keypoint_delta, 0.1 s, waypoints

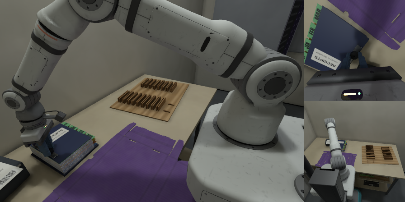R -391 442 415, -1 100 0, 16 0 -99, 24. Base. Camera 535, -1 51 86, 100 3 0

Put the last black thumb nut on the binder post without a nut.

R500500500498501510501501490 B501500500
